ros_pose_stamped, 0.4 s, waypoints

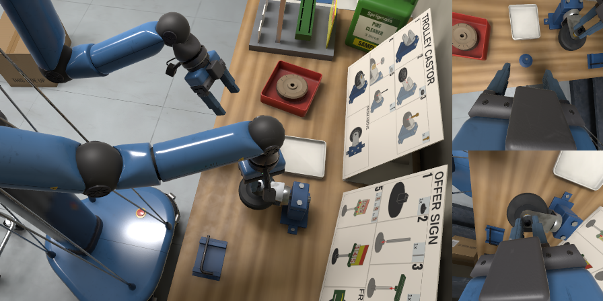R 591 50 120, -1 0 -100, 87 49 -1, 22. L 470 238 185, 56 -15 -82, -25 -97 0, 70. Base. Camera 615 -342 962, -13 48 -87, 98 21 -3
right_pose: {position: {x: 0.5909, y: 0.0505, z: 0.1203}, orientation: {x: -0.507, y: -0.862, z: 0.001, w: 0.003}}
right_gripper: {position: 0.0219}
left_pose: {position: {x: 0.4701, y: 0.2380, z: 0.1854}, orientation: {x: 0.946, y: -0.121, z: 0.299, w: 0.039}}
left_gripper: {position: 0.0702}
base: {forward: 0.0000, left: 0.0000, turn_left: 0.000}

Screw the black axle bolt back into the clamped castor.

right_pose: {position: {x: 0.5904, y: 0.0503, z: 0.1197}, orientation: {x: -0.051, y: -0.999, z: 0.003, w: 0.003}}
base: {forward: 0.0003, left: 0.0006, turn_left: 0.000}
